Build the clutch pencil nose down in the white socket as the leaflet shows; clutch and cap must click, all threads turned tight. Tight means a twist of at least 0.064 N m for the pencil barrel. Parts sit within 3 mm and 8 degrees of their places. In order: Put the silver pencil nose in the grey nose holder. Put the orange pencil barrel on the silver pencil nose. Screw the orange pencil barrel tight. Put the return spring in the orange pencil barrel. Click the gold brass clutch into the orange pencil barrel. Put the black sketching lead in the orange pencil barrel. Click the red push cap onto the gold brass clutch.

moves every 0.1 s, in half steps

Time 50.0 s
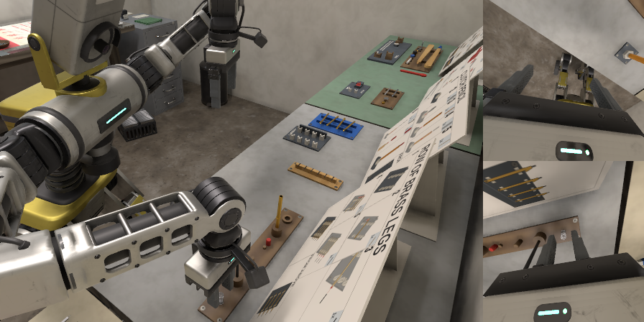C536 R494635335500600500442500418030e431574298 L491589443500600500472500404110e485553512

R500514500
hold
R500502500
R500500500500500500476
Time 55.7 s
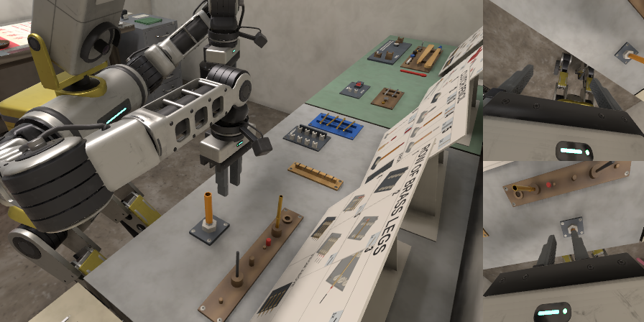C536 R498609378500600500442500418030e453558320 L491589443500600500472500404110e485553512

R590496491500500500500
R590498491
R580502493
R568504495e527506539
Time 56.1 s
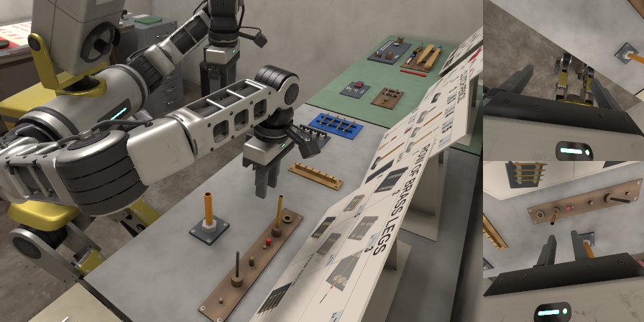C536 R516609376499600500442500418030e461561329 L491589443500600500472500404110e485553512

R549508495
R533510497
R516508498
hold
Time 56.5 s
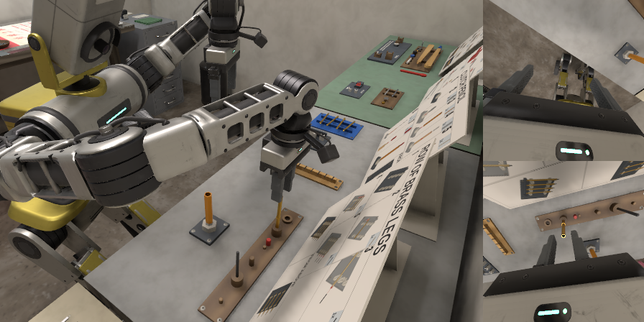C536 R522611375500600500442500418030e464562334 L491589443500600500472500404110e485553512

R500500500
hold
R500502500
R500508500
R499516498
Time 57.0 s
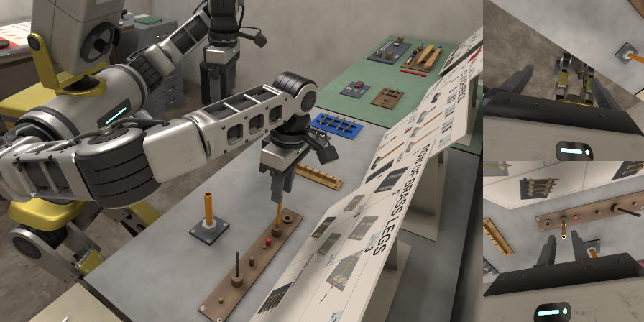C536 R523612375500600500442500418030e464562333 L491589443500600500472500404110e485553512

R499518498
R500516500
hold
hold
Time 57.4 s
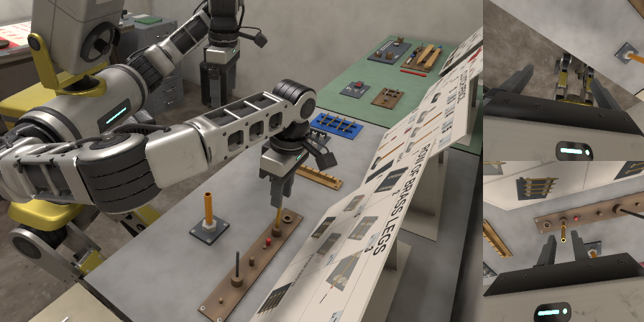C536 R522614375500600500442500418030e464564333 L491589443500600500472500404110e485553512

R500500500500500500470
hold
hold
hold
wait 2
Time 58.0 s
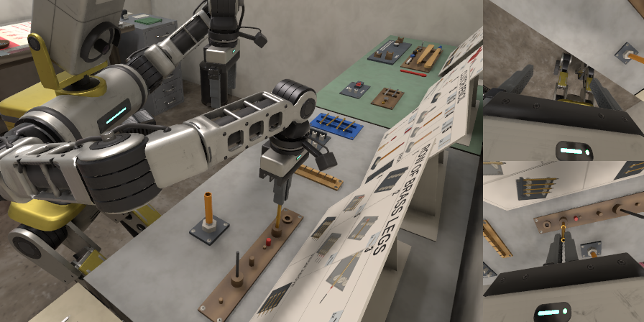C536 R522614375500600500442500418007e464564333 L491589443500600500472500404110e485553512

R500486500
R498468501
R494448500
R485436501
